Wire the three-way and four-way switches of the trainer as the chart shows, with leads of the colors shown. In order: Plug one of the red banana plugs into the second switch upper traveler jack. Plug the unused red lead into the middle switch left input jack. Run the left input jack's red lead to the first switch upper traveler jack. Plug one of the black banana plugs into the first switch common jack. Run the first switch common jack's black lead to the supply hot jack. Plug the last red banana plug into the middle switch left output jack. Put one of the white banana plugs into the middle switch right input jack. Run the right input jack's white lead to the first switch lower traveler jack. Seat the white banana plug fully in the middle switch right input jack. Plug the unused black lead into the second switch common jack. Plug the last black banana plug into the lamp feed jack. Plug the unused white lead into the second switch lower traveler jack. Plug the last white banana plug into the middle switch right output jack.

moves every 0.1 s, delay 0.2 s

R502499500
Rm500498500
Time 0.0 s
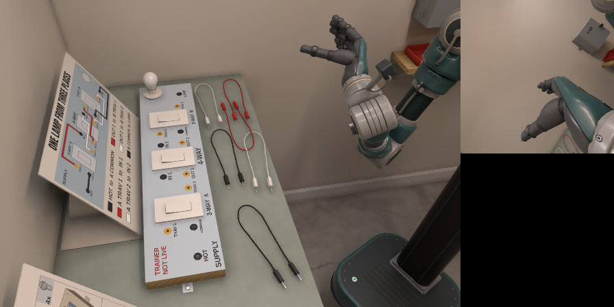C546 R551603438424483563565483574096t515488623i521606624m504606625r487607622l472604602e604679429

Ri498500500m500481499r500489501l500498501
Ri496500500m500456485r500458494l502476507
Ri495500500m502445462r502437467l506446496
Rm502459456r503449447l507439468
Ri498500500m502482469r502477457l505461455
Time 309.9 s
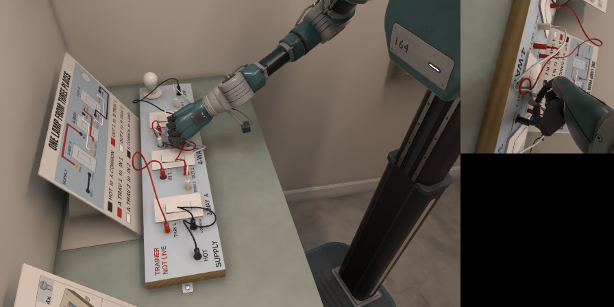C546 R463680444435563542447502415001t517535606i519555608m507545563r490543556l478542551e567620491

R502501498t500503499i500495497
R503503498m500500501
R504502498501500502500
R505501498502500504500
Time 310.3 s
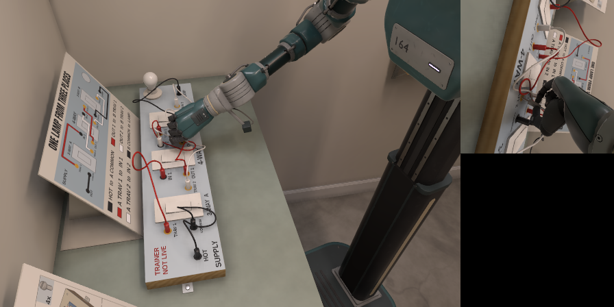C546 R464681444435563543447502415001t517534606i519555608m507545562r490543556l478542551e568621490

R506499496504500507500
R507499495506500509500
R508500495507500511500
R508501496507500511500t501504498
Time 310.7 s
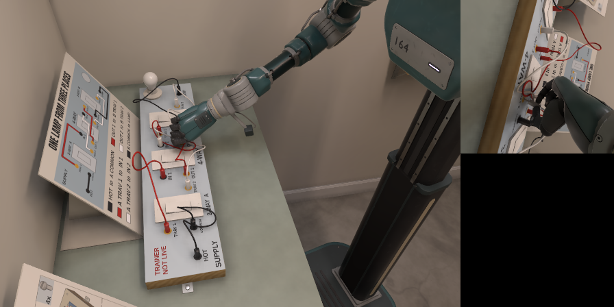C546 R465681443431557545446502416001t517534607i519555608m507545563r490543556l478542551e575626485

R507501497505500507500t501505497i501494496
R504501499502500503500t501506496i501493495
Rt501507496i502492495m500500499
Rt501506497
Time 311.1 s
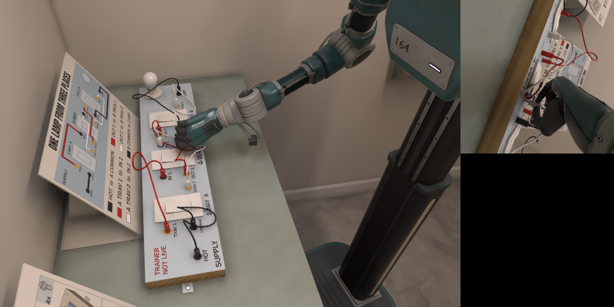C546 R468681442425544549446503416001t517534607i519555608m507545563r490543556l478542551e584631475

R501500499t501507497
Rt501510495i502489493
R500500500497501498500t502517490i503483488m500500501r500500501l501500501
R499501501495501497500t502519489i504482487
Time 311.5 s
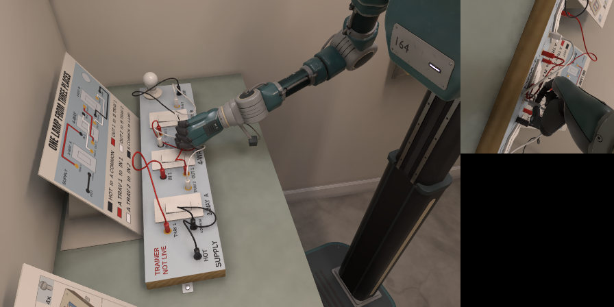C546 R468681442425544549446502416001t518534607i519556608m507545562r490543556l478542551e584632475

R499502501496501498500t502514492i503486490m500501500r500501499l500500499
R500504500498500499500t501510495i502490494
R503505499t502512493i503488492m500500499
R505505499t503514492i503486491
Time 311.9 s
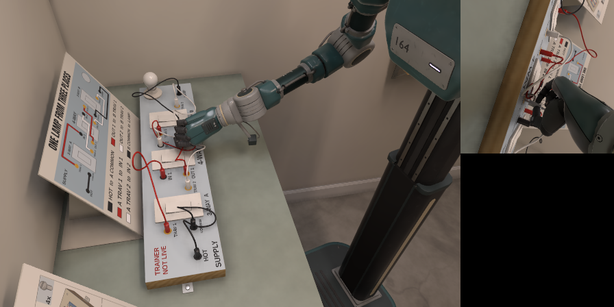C546 R467681443427548548445499416001t517534607i519555608m507545563r490543556l478542551e583631477

Rt504516490i504484489l501500501
Rt504519489i504482488
Rt504521487i505480486
R503502499t504522486i505479484
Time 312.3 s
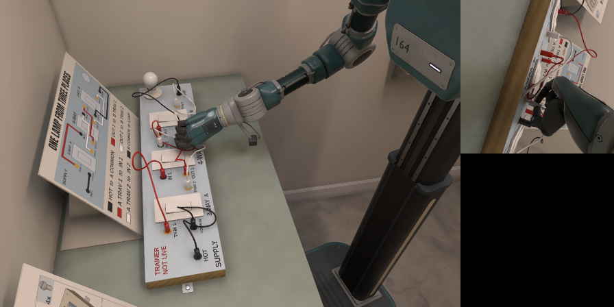C546 R467682443427549547445499416001t516535606i519556609m507545562r490543555l478542550e584631476

Ri505478483
hold
hold
R502503500
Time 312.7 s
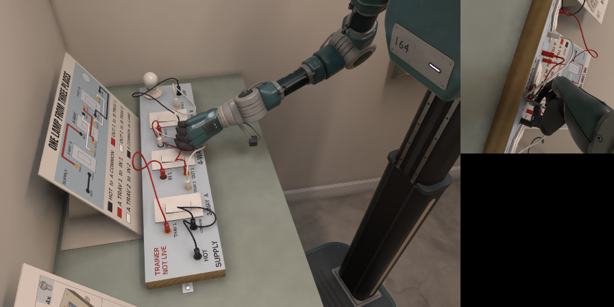C546 R468682443427549547445499416000t516536606i518556610m507545562r490544555l478542551e584631476

R502506501
R503509501
R504512501
R505513502
